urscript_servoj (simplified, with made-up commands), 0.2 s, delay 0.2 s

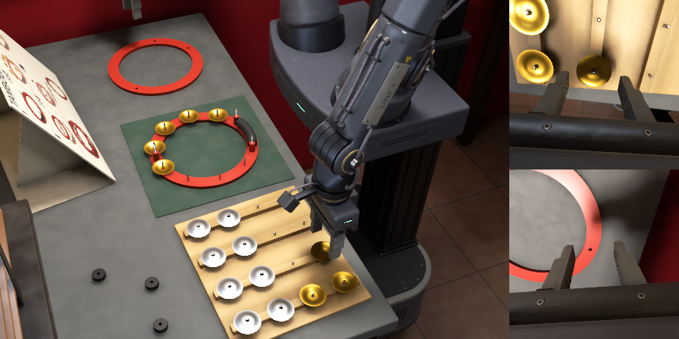R joints 20 27 -7 99 -21 47 -24, 430 -402 911, 0 0 -100, 21 -98 0, 44. L joints 38 18 -2 125 -33 28 -9, 285 400 860, 0 0 -100, 5 -100 0, 56. Torso joints 528. Camera 681 1041 1766, -27 -66 -70, -93 37 0
right: servoj([0.3416, 0.4653, -0.1148, 1.7287, -0.3631, 0.8258, -0.4241])
right: rq_move(152)
left: servoj([0.6684, 0.3090, -0.0278, 2.1885, -0.5775, 0.4824, -0.1502])
left: rq_move(124)
set_torso([0.528])

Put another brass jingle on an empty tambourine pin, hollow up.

right: servoj([0.3416, 0.4643, -0.1147, 1.7290, -0.3631, 0.8264, -0.4243])
left: servoj([0.6813, 0.3927, -0.0371, 2.1846, -0.6598, 0.4081, -0.0745])
